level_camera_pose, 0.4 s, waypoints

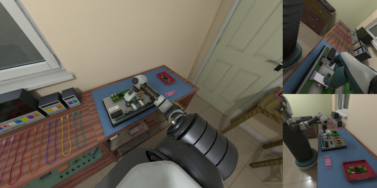R -81 606 460, 0 100 0, -86 0 -51, 25, tips 15 19 125, 15 74 126, 6 44 74, -10 41 66, -22 39 60. Base. Head -46 46. Camera 713, 0 72 69, 100 0 0
R480651365500600500414500449025t500500500i500500500m500500500r500500500l500500500 B500500500 E500500

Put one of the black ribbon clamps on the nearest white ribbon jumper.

R474651353500600500414500449038t500491500i500509500r500500499
